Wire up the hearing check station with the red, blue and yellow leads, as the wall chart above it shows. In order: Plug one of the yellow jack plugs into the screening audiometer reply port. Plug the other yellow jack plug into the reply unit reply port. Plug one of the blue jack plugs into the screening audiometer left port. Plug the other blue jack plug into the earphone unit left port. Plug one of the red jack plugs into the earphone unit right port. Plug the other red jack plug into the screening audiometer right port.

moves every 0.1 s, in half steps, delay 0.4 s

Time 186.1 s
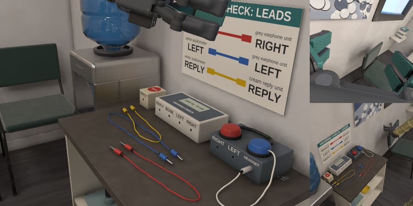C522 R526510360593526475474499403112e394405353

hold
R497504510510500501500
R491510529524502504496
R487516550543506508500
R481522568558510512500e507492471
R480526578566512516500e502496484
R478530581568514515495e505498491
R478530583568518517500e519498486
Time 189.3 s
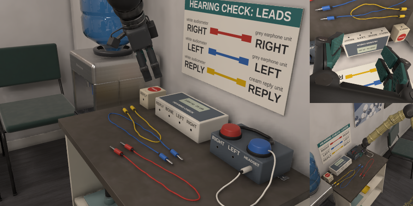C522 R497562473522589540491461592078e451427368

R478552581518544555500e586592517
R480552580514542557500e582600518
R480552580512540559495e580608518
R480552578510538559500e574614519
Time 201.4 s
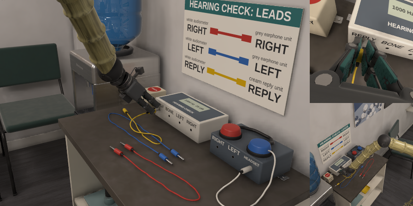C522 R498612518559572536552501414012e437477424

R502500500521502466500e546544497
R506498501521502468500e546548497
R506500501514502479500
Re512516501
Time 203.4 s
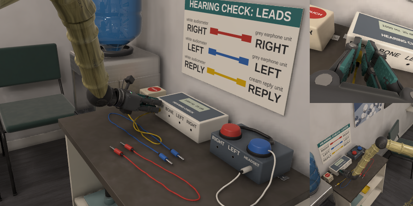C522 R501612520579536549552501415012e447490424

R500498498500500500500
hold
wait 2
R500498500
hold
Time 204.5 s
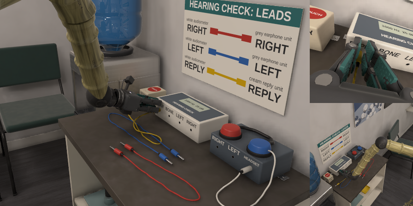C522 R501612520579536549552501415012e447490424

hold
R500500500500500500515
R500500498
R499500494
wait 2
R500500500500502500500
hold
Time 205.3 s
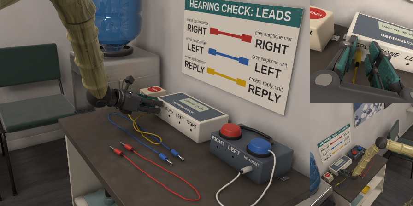C522 R501612519579536549552501415027e447490424

hold
R498498500
hold
hold
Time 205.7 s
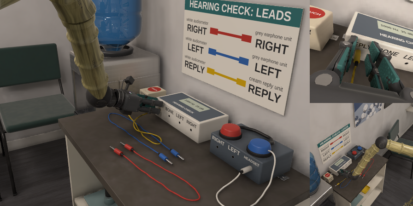C522 R501612519580536548552501414028e447490424

hold
R498500500
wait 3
R485478493496490500500
R469456489492478503503
R461452492488460505500
R458466498484444506503e535434448
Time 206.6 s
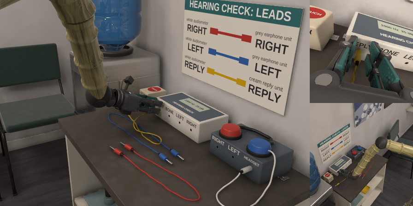C522 R500612519580536548552501414028e447490424

R464484504480436506500e553450442
R466494505479434506500
R467496507479434506500
R469500507479434506505
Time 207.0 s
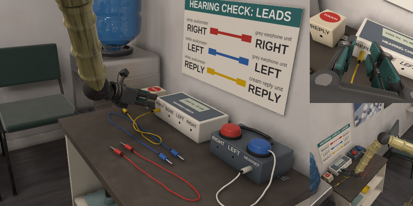C522 R493604518563543565573496431033e451476417

R471502509479434506500
R473504507479434506500
R475504507480434506500
R478504504480436504504
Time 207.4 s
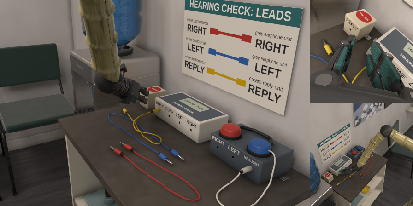C522 R485603520526556578596493473038e467473403

R488506501484446504500
R490506501488460505500e557594464
R494506501494476503500e532564481
hold
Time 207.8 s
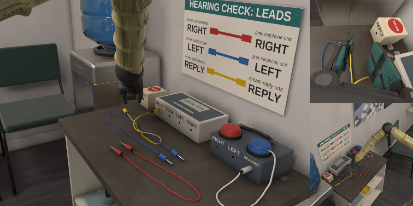C522 R479605522488569572598496520042e490488387

hold
hold
R491516515500502502486
R485532530
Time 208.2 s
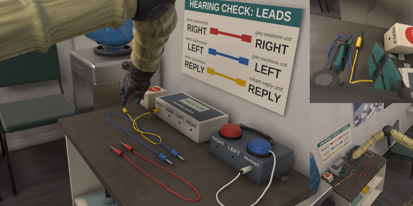C522 R477606522474572564592499539042e497501382

R476550545
R477552551500502500500
R478548542
R487534529
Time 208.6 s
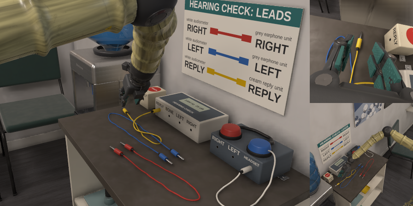C522 R476609525473572564592500538029e496504385

R493516515
R496504504500500500500
hold
hold
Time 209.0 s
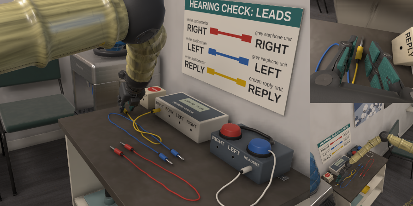C522 R472619534474572564593500538028e491513394

R500500500500500500472
hold
hold
hold
hold
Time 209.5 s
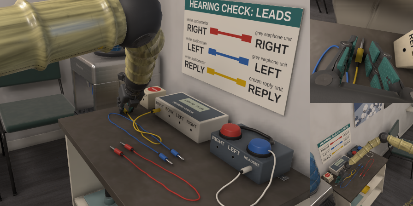C522 R471620535473572564593501538028e491514395

Re494490505
R498498500e489482509
Re485478514
Re483476514
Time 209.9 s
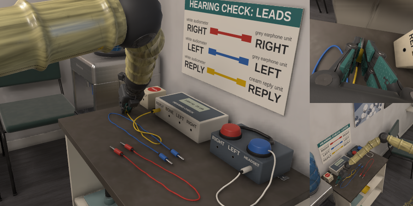C522 R471620535473572564593501538012e491514395

Re481476516
Re481478516
Re481478516
R498500500e480478516
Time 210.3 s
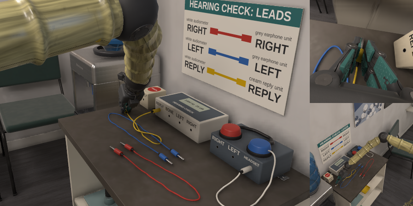C522 R471620535473572564593501538012e488510397

Re480480516
R498498500500500500500e480480516
Re480480516
Re480482516
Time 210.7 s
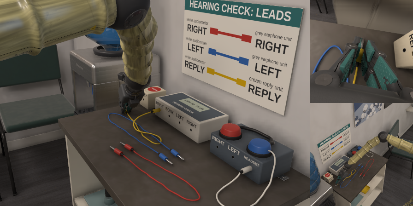C522 R471620535473572564593501538012e484505401

Re479482514
Re474480519
R498496500e472478521
R500474498500508500500e479462508
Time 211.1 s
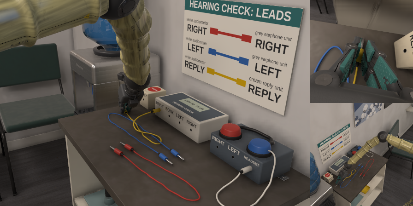C522 R471620535474572564593501538012e480501404

R502448496500518500500e485442491
R504438498500536500500e483434490
R502446504500554500500
R501464510500564500500
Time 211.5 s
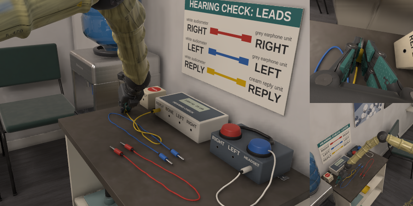C522 R471618535475572565593501536012e475496407

R499480512500566500500
R501490512500568500500
R501494514500568500500
R502500516500568500500
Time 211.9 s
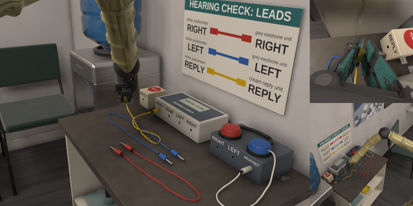C522 R473607535499572570600501501012e470483406

R502502516500568500500
R506510516500568500500
R510516517500566500500
R516530519498554498500
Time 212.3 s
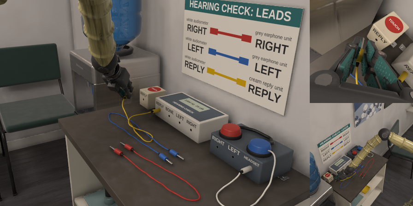C522 R473605538531572562589501454012e457479414

R520536520500538498500
R513528513500520500500
hold
hold
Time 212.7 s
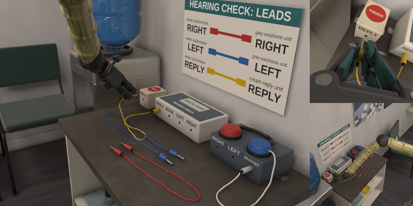C522 R476609541556572541559500419012e445488425

hold
hold
hold
R502502502
